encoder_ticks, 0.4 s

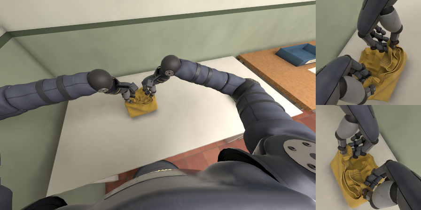R joints 64 38 -66 115 61 -76 32, 485 -61 162, -11 0 -99, 77 64 -9, 1, tips 16 43 122, 21 58 125, 5 59 124, -13 55 122, -27 57 109. L joints 85 37 -91 118 60 -70 61, 474 45 160, -12 0 -99, -89 44 11, 3, tips 16 -40 123, 21 -59 125, 4 -57 125, -13 -54 122, -27 -56 110. Torso joints 697. Base. Head -13 55. Camera 120 -17 597, 55 -13 -82, -23 -97 0
2780,2484,1301,3358,2746,1187,2414,1,16,43,122,21,58,125,5,59,124,-13,55,122,-27,57,109,3021,2468,1010,3394,2727,1257,2747,3,16,-40,123,21,-59,125,4,-57,125,-13,-54,122,-27,-56,110,697,0,0,2048,1898,2678

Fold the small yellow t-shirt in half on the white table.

2803,2431,1304,3223,2777,1201,2338,0,17,51,119,20,51,122,5,57,123,-13,55,122,-27,57,109,3034,2449,1003,3275,2783,1301,2655,0,17,-51,118,21,-51,122,4,-54,123,-13,-54,122,-27,-57,110,697,0,0,2048,1898,2678
